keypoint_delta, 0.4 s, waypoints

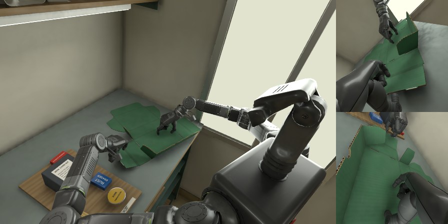R 95 758 850, -3 100 0, -95 -3 -30, 41, tips 11 11 118, 15 89 122, 7 44 74, -10 41 66, -22 39 60. L -124 738 646, 4 99 16, -51 16 -85, 28, tips 17 -17 107, 16 -77 107, 6 -44 74, -10 -40 66, -22 -39 60. Base. Camera 1621, 8 58 81, 99 -14 0

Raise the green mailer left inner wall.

R498514498512498503504502500t499499501i501504500m500500500r500500500l500500500 L503520503502499504497501496t500500500i500500500m500500501l500500500 B500500500
